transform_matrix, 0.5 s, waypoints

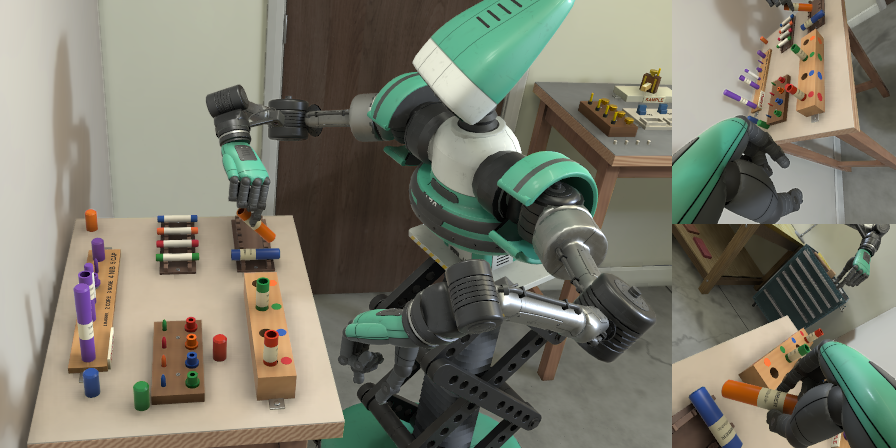R 465 -114 120, 15 18 -97, -7 98 17, 8, tips 15 29 124, 15 62 125, 6 44 67, -10 41 60, -21 40 54. L 526 422 187, 18 3 -98, -23 97 -1, 14, tips 15 -26 125, 15 -67 126, 6 -43 74, -10 -40 66, -22 -39 59. Base. Camera 956 1001 843, -45 -73 -51, -88 47 9
right matrix: -0.987 -0.069 0.147 0.465 -0.042 0.984 0.175 -0.114 -0.157 0.167 -0.973 0.120; gripper: 0.008; thumb: 0.015 0.029 0.124; index: 0.015 0.062 0.125; middle: 0.006 0.044 0.067; ring: -0.010 0.041 0.060; little: -0.021 0.040 0.054
left matrix: -0.958 -0.226 0.178 0.526 -0.224 0.974 0.031 0.422 -0.180 -0.011 -0.984 0.187; gripper: 0.014; thumb: 0.015 -0.026 0.125; index: 0.015 -0.067 0.126; middle: 0.006 -0.043 0.074; ring: -0.010 -0.040 0.066; little: -0.022 -0.039 0.059
base: 0.000 0.000 0.000

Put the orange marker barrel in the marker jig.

right matrix: -0.736 -0.359 0.574 0.479 -0.219 0.929 0.299 -0.043 -0.641 0.094 -0.762 0.137; gripper: 0.000; thumb: 0.016 0.035 0.122; index: 0.016 0.056 0.125; ring: -0.011 0.041 0.060; little: -0.020 0.039 0.055
left matrix: -0.958 -0.226 0.178 0.526 -0.224 0.974 0.031 0.422 -0.181 -0.011 -0.983 0.187; thumb: 0.014 -0.026 0.124; middle: 0.006 -0.044 0.075; little: -0.021 -0.039 0.059
